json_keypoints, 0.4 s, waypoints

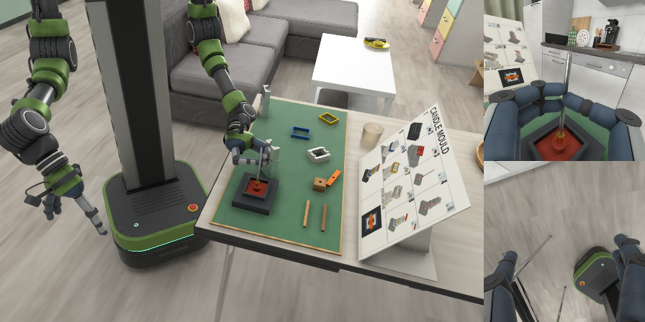R 599 -289 860, 13 -1 -99, -75 -66 -9, 126, tips 0 -75 146, 12 74 147, -12 74 147. L 617 187 897, 100 8 0, 8 -100 0, 0, tips 0 7 127, 12 -8 130, -12 -8 130. Base. Camera 1228 -200 1518, -67 36 -65, 43 90 6
{"right": {"points": [583.3, -287.6, 979.4, 653.4, -240.6, 867.0, 544.4, -337.1, 853.7], "thumb": [0.0, -74.9, 145.6], "index": [11.5, 73.6, 146.7], "middle": [-11.5, 73.6, 146.7]}, "left": {"points": [497.6, 177.9, 896.2, 618.0, 177.3, 896.7, 616.4, 197.2, 896.7], "thumb": [0.0, 6.5, 127.0], "index": [11.5, -7.7, 130.2], "middle": [-11.5, -7.8, 130.0]}, "base": [0.0, 0.0, 0.000]}

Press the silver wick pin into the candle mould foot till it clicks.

{"right": {"points": [583.9, -286.8, 979.4, 654.0, -239.8, 867.0, 545.1, -336.2, 853.7]}, "left": {"points": [496.3, 177.9, 885.1, 616.7, 177.4, 884.9, 615.1, 197.4, 884.9], "thumb": [0.0, -3.9, 119.6], "index": [11.5, 1.6, 123.9], "middle": [-11.5, 1.9, 123.8]}, "base": [-0.1, 0.2, -0.001]}
